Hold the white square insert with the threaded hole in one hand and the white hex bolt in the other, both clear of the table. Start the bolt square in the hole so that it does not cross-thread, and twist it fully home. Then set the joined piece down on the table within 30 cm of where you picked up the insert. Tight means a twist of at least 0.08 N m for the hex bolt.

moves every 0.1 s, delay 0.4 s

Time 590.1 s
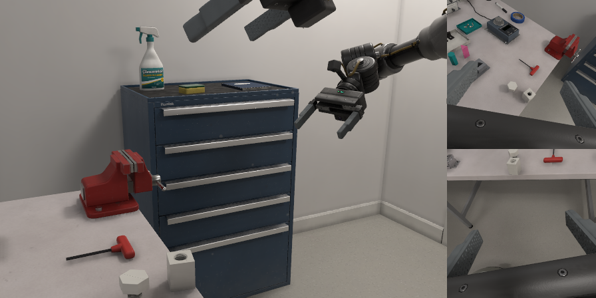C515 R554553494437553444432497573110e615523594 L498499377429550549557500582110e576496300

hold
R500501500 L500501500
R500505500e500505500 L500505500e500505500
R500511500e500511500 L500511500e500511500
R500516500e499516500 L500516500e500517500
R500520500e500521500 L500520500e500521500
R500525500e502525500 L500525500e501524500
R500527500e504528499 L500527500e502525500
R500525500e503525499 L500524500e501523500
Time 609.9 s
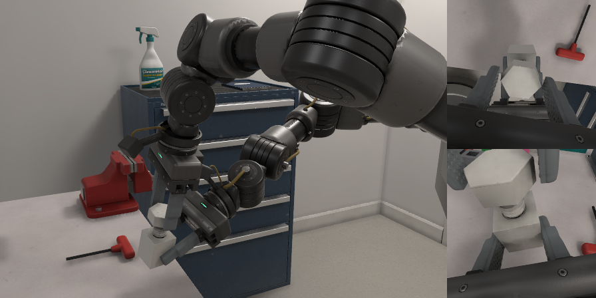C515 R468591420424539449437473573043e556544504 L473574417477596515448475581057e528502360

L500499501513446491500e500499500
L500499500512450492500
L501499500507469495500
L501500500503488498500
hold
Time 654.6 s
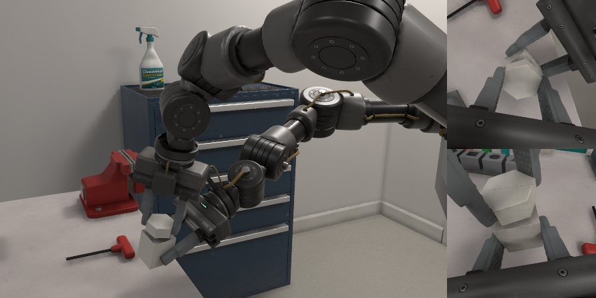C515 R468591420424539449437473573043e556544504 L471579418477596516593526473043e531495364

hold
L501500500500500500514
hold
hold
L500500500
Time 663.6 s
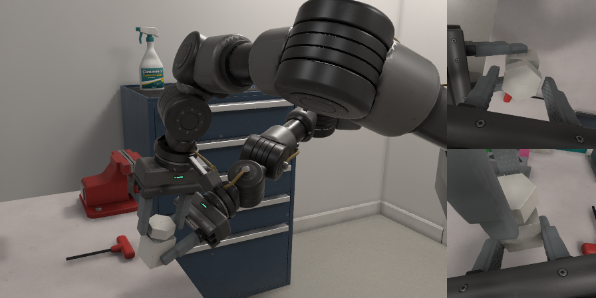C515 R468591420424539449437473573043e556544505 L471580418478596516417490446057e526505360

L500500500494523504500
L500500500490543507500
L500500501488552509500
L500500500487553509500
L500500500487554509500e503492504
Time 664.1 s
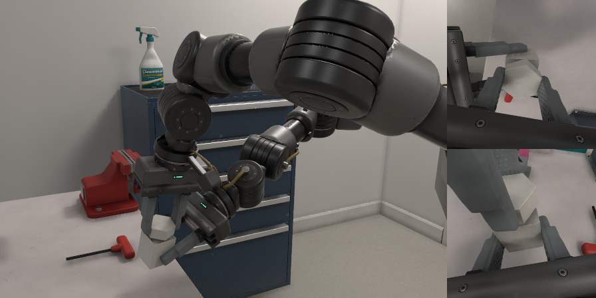C515 R468591420424539449437473573043e556544504 L471580418477596516414488451043e526505360

L500500500487554509500
L500500500487555509500
L501500500487554509500
L501500500487554509500
L501500500487554509500e502494504
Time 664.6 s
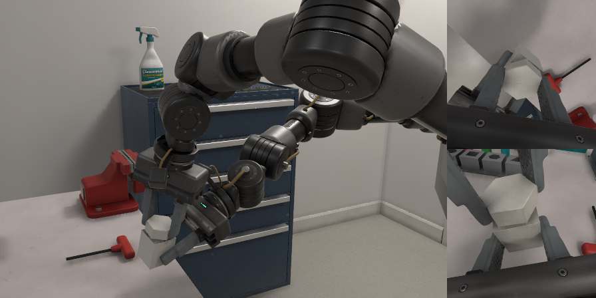C515 R468591420424539449437473573043e556544504 L471580418478596516416473546043e528500362

L500500500487554509500e500500500
L500501500487554509500e500501500
L500501500487554509500e499501500
L500500500487554509500e500499501
L500500500487555509500e499501500
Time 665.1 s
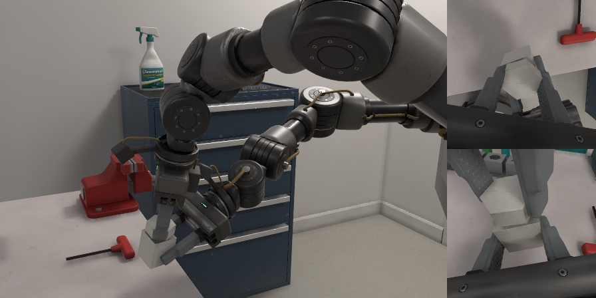C515 R468591420424539449437473573043e556544505 L471580418477596516500484599043e530495365

L500500500487555509500e500500500
L500500500487553509500e500500500
L500500500487553509500e500499501
L500501500487554509500e500501500
L500500500488551508500
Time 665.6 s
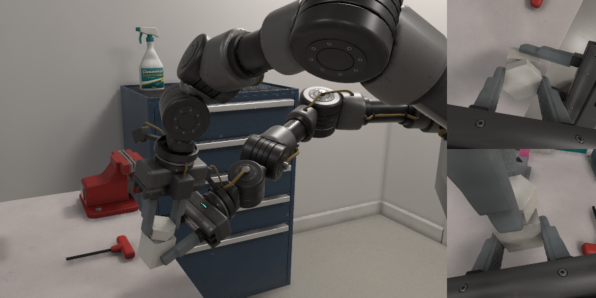C515 R468591420424539449437473573043e556544504 L471580418477596516589514543043e530495365

L500500500492532505500
hold
L501500500
hold
L500500500500500500514
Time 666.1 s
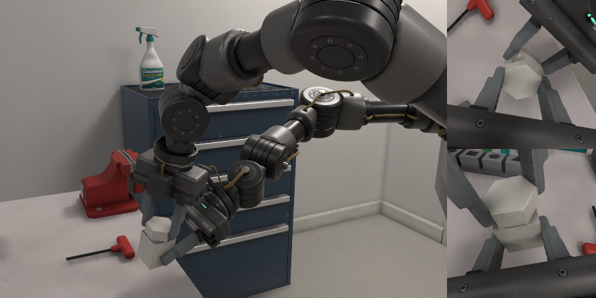C515 R468591420424540449437473573043e556544504 L471580418478596516587527459043e531495365

L500500500
hold
hold
L500499500501497500500
L500499500505479497500e497506496
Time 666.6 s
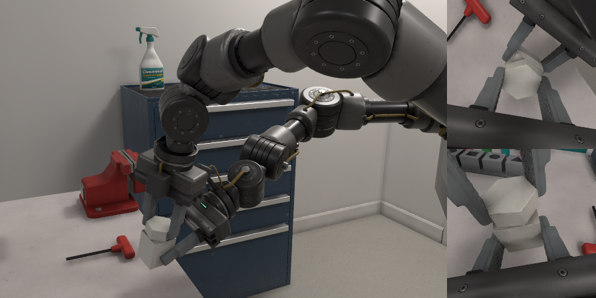C515 R468591420424539449437473573043e556544504 L471580418478596516585527455050e531494366

L500500500509460494500
L500500500511451492500
L501500500512449491500
L501500501512449492500e495511494
L500500500512449492500
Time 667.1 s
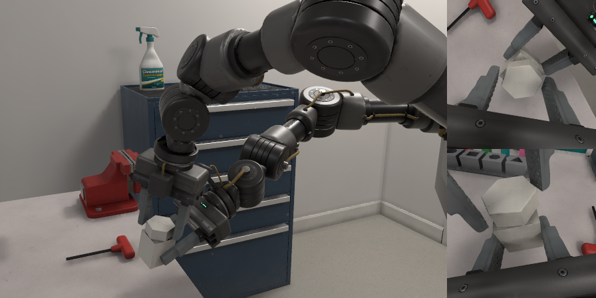C515 R468591420424539449437473573043e556544505 L471580418477596516593526476057e530495365

L500500500512450492500
L500500500512450492500
L500499500511450492500e496510497
L500499500512449491500
L500500500512449491500
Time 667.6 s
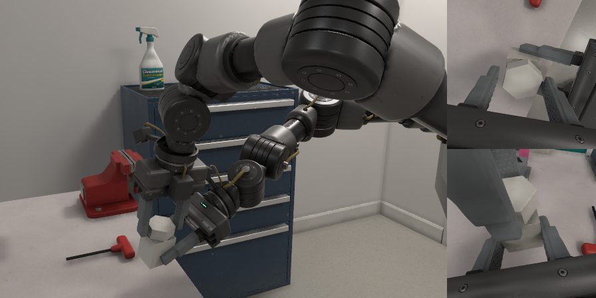C515 R468591420424539449437473573043e556544504 L471580418477596516568504573057e528501362

L501500500512450492500
L501500501511450492500
L501499501512449492500
L500500500512449491500e501498501
L500500500511453492500
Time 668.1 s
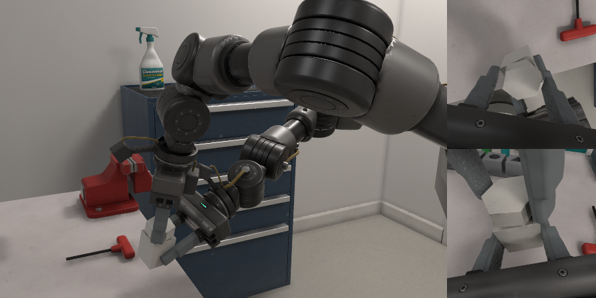C515 R468591420424539449437473573043e556544504 L471580418477596516481480596057e526505360

L500499500507470495500
hold
hold
L501500500500500500484
hold
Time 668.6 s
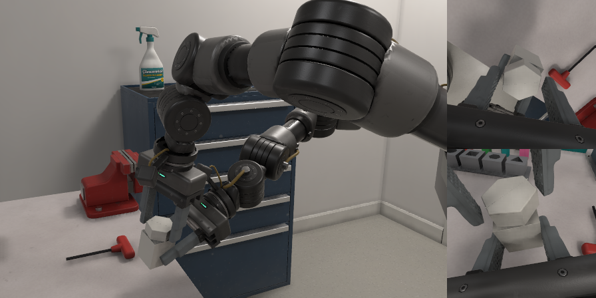C515 R468591420424539449437473573043e556544505 L471580418477596516417473548057e526505361

hold
hold
hold
L500500501500500500496
hold
hold
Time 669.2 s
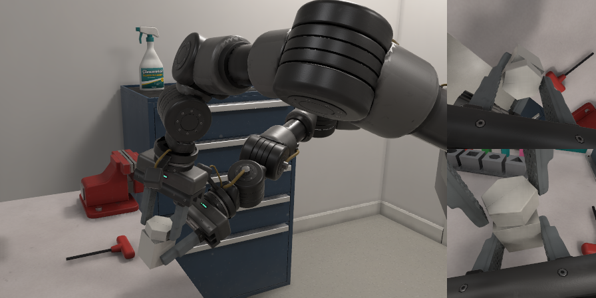C515 R468591420424539449437473573043e556544505 L471580418477596516415473544044e526506360

hold
L501500500495520503500
L500500500490540507500
L500500500489548508500
L500500500488549508500
L501500500489548508500
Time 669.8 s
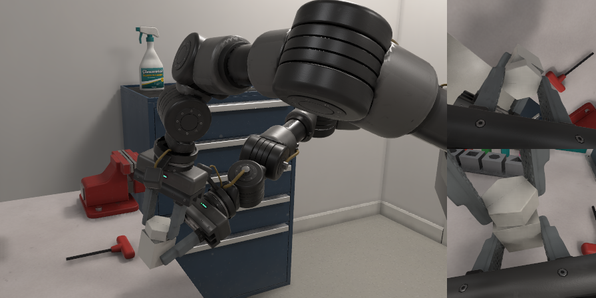C515 R468591420424539449437473573043e556544505 L471580418477596516416473547043e526506360

L501500500489548508500e503493503
L500500500488548508500
L500500500488549508500
L500500500488549508500e503493504
L501500500489548508500
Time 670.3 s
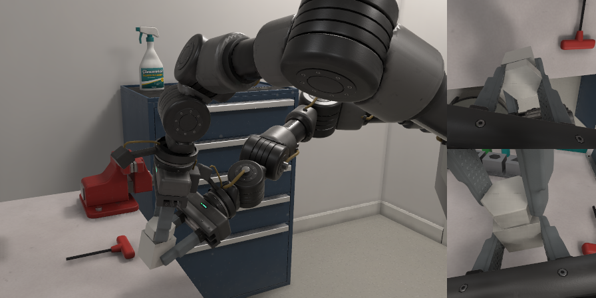C515 R468591420424539449437473573043e556544505 L471580418477596516498483599043e528500362

L501501500489548508500
L500500500488548508500e501497502
L500500500488548508500
L500501500489547508500e501497502
L500501499490541507500
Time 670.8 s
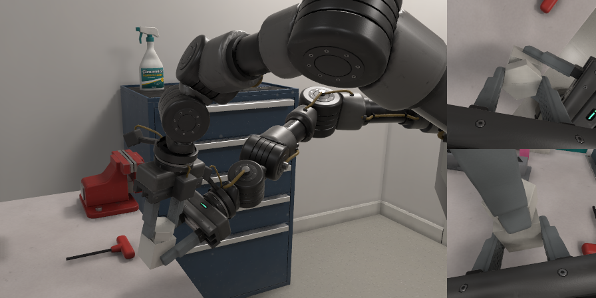C515 R468592420424539449437473573043e556544504 L471580418477596516572505570043e530497364

L500500500492534506500e500499501
L500500500493527505500
L500500500495520503500e499501500
L500500500497513502500
L500500500498507501500
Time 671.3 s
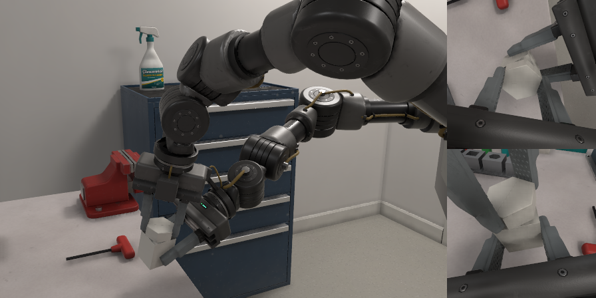C515 R468591420423539449437473573043e556544504 L471580419477596516596525487043e531494366

L500500499499504501500
L500500500499503501500
L500500500499503501500
L500500500499503501500
R500500500500500500500 L500500500500500500500
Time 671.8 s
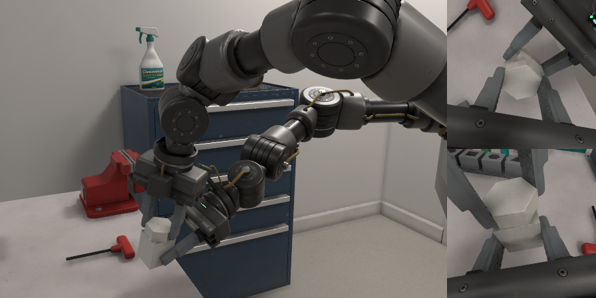C515 R468591420423539449438473573043e556544504 L471581419478596516590527465043e531494366

hold
hold
L501499501500499500500
hold
hold
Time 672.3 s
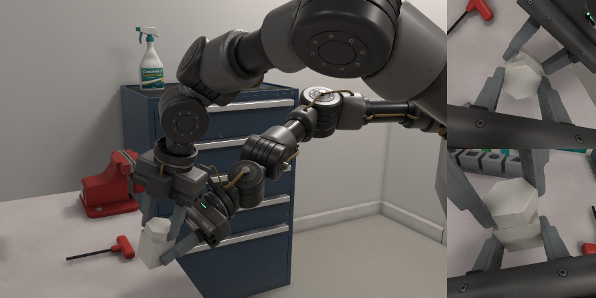C515 R468592420424540449437473573043e556544504 L471581418477596516589527463043e531494366

L500499500500501500500
L500500500500503500500
L500500500499503501500
L501499500499503501500
L501499500499504501500e499502499
hold
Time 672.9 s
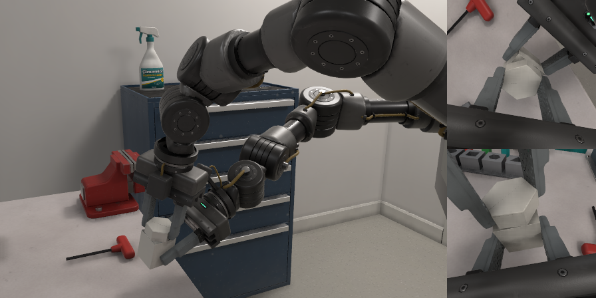C515 R468591420423539449438473573043e556544504 L471581419477596516589527462043e531494366

L500500500500502500500
L500500500500502500500
hold
R501499500
L501499500499501500500
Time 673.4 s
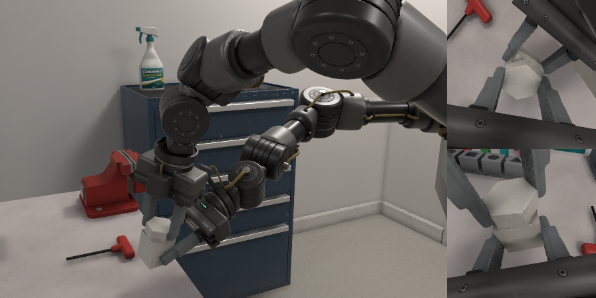C515 R468591420423539450438473574043e556544504 L471581419477596516586528458043e531495365

hold
L500500500499502501500
L500500500500503501500
L500500500500503500500
L500499500499503500500
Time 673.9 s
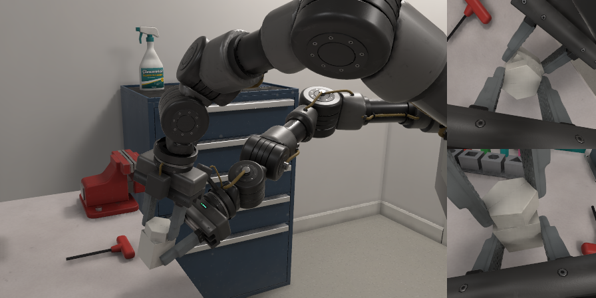C515 R468591420423539450438473574043e556544504 L471581419478596516585527456043e531494366

L500500500500500500500
hold
hold
hold
hold
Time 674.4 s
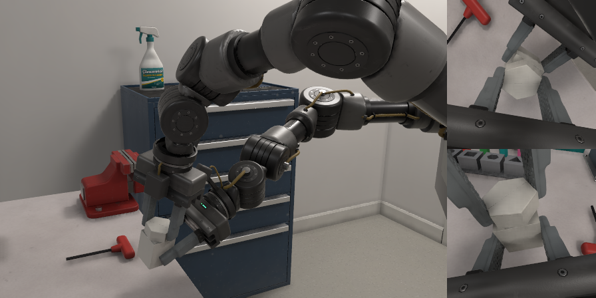C515 R468591420423539450439473574043e556544504 L471581418478596516584527453044e531494366

L500499500500500500531
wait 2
L501500501
R500500501
R499503503499501499500 L503492499e502499495
R497506505498501497500 L506483496e505498489
